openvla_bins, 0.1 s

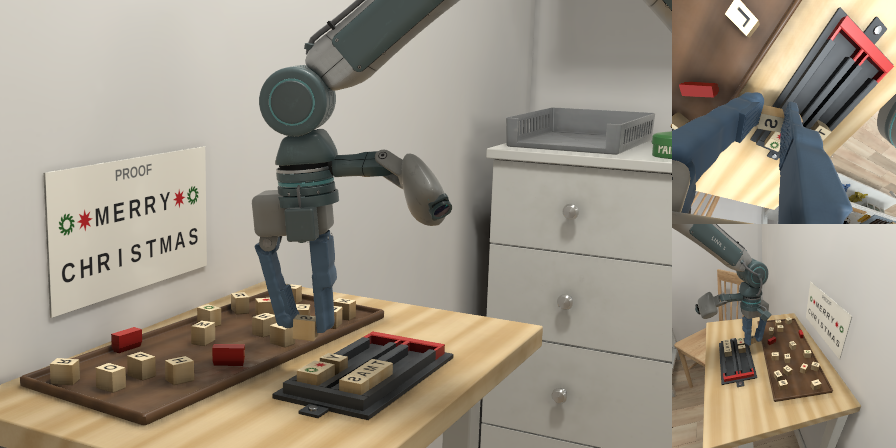R -20 108 1124, 8 98 18, 97 -4 -22, 24. Camera 394, 1 -98 -20

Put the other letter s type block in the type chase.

145 130 124 128 141 130 42
